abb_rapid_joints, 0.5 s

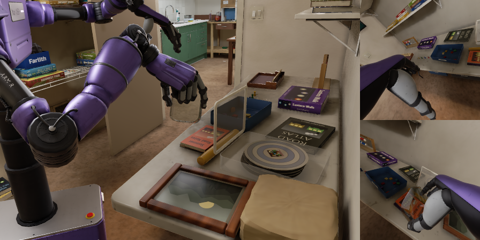R joints 37 43 -32 124 24 -97 84, 760 -359 188, 21 26 -94, 80 -60 2, 85, tips 26 6 218, 26 157 220, 11 79 110, -17 76 98, -38 74 89. L joints 90 26 -75 108 54 -96 75, 764 76 343, 0 0 -100, -100 0 0, 168, tips 26 19 216, 37 -182 218, 7 -183 219, -22 -184 213, -49 -181 180. Torso joints 454. Camera 417 -1417 575, 26 88 -39, 95 -30 -4
T_ROB_R: MoveAbsJ [37.4,42.5,-32.2,123.7,23.6,-97.0,84.0], vmax, fine, tool0;
T_ROB_R: g_MoveTo 85.5;
T_ROB_R: Set_thumb [26.4,6.3,218.3];
T_ROB_R: Set_index [26.4,156.7,219.6];
T_ROB_R: Set_middle [11.0,79.2,109.7];
T_ROB_R: Set_ring [-17.3,75.5,97.8];
T_ROB_R: Set_little [-38.4,73.6,88.9];
T_ROB_L: MoveAbsJ [90.0,25.8,-74.9,108.1,54.5,-96.4,75.4], vmax, fine, tool0;
T_ROB_L: g_MoveTo 168.0;
T_ROB_L: Set_thumb [26.4,18.7,216.2];
T_ROB_L: Set_index [36.8,-182.5,218.3];
T_ROB_L: Set_middle [7.0,-183.1,219.2];
T_ROB_L: Set_ring [-21.9,-183.9,212.8];
T_ROB_L: Set_little [-49.1,-180.8,180.0];
Set_torso [454.3];

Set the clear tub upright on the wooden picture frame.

T_ROB_R: MoveAbsJ [37.8,53.1,-32.5,129.7,36.2,-96.2,67.1], vmax, fine, tool0;
T_ROB_R: g_MoveTo 70.5;
T_ROB_R: Set_thumb [26.4,23.1,218.3];
T_ROB_R: Set_index [27.2,141.1,220.1];
T_ROB_R: Set_middle [11.0,79.3,109.7];
T_ROB_R: Set_ring [-17.6,76.0,97.2];
T_ROB_R: Set_little [-37.6,73.6,89.0];
T_ROB_L: MoveAbsJ [90.0,25.8,-74.9,108.2,54.4,-96.4,75.4], vmax, fine, tool0;
